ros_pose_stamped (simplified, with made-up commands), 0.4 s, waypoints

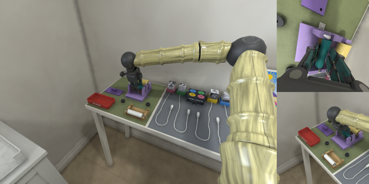R 766 -329 75, 27 -33 -91, 58 -70 42, 34. Base. Head -25 34. Camera 130 -38 496, 75 -35 -56, -42 -91 0
pose: {position: {x: 0.7656, y: -0.3286, z: 0.0751}, orientation: {x: 0.919, y: 0.331, z: 0.073, w: 0.204}}
gripper: {position: 0.0345}
base: {forward: 0.0000, left: 0.0000, turn_left: 0.000}
head: {pan: -0.438, tilt: 0.593}

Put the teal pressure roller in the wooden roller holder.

pose: {position: {x: 0.7655, y: -0.3282, z: 0.0747}, orientation: {x: 0.919, y: 0.331, z: 0.073, w: 0.204}}
gripper: {position: 0.0005}
head: {pan: -0.436, tilt: 0.594}
